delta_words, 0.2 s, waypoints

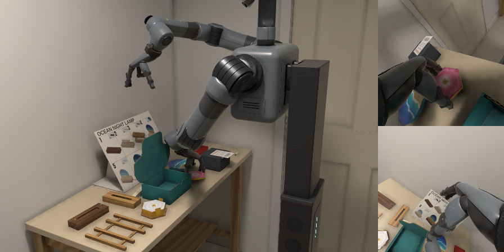R -202 271 1478, 0 100 0, -87 0 49, 96, tips 17 -13 122, 29 106 123, 6 107 125, -13 40 67. L 8 735 1648, -1 100 4, -78 1 -63, 84, tips 16 2 125, 28 -100 125, 6 -96 125, -13 -41 58. Base. Camera 762, -1 29 96, 100 2 0

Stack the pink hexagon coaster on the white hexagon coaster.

R right 1 near 1 tipaway 0t500500500r500499501 L right 20 up 60 ccw 8 close 15t501486502i499511501m500503501r500500500 B500500500
